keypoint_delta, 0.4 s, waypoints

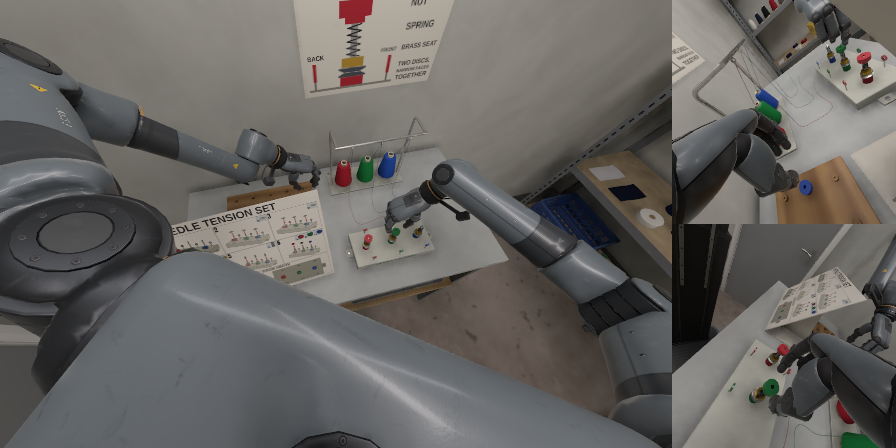R 187 609 316, 1 100 0, -99 1 -15, 21, tips 17 21 124, 26 72 125, 6 44 75, -13 40 67. L -99 604 469, 3 100 2, -93 3 -38, 32, tips 17 -22 123, 26 -71 125, 6 -71 125, -13 -40 67. Base. Head 22 62. Camera 741, 0 88 47, 100 0 0

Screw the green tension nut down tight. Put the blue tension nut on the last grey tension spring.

R501500500503500501495500500t501501499i500500500m500500500r500500500 L479546530502499486493501505t500500500i500500500r500500500 B500500500
